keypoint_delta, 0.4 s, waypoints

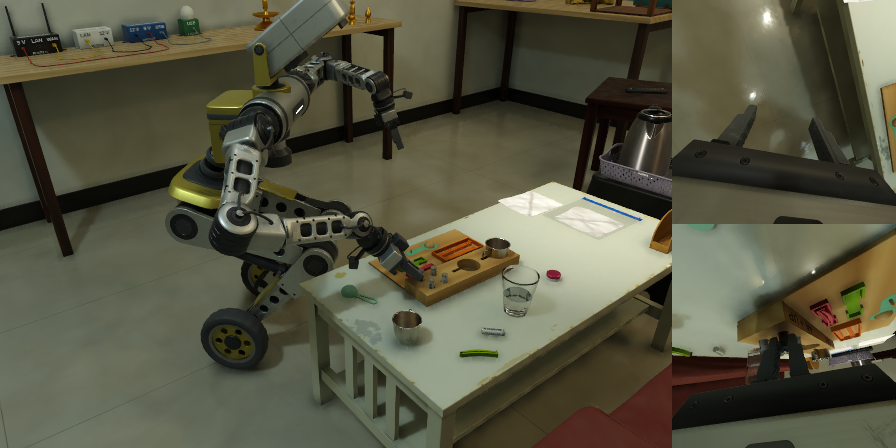R 172 723 1094, 70 70 10, -14 0 99, 13. L 187 607 1707, 34 94 -7, 4 -8 -100, 74. Base. Camera 780, -2 47 88, 100 3 0

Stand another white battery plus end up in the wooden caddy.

R500505500499499506501499495
